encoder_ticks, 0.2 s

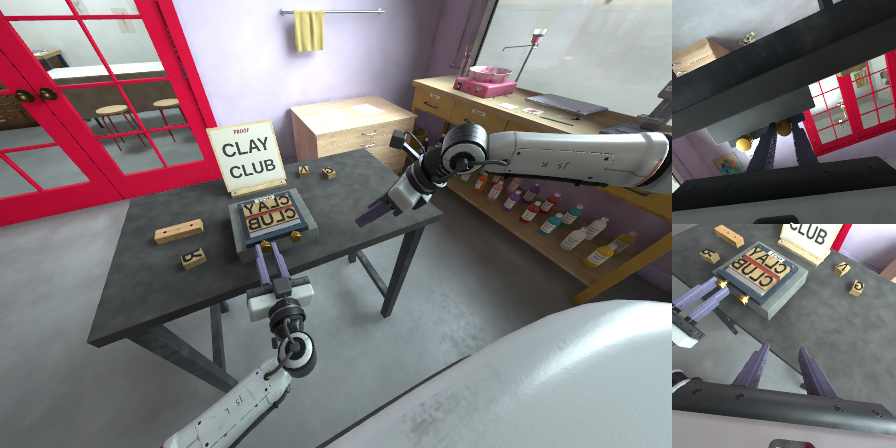R joints 112 79 -117 121 -98 49 16, 490 -283 122, 50 29 -82, 50 -87 0, 54. L joints 25 7 -74 91 -64 -73 75, 541 -27 58, 100 0 0, 0 97 24, 26. Torso joints 363. Base. Camera 144 -34 495, 65 -30 -70, -42 -91 0
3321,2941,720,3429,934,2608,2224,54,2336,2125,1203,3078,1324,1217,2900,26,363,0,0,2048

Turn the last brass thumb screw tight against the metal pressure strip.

3322,2942,721,3430,936,2610,2224,54,2380,2132,1152,3076,1361,1171,2609,15,361,0,0,2048
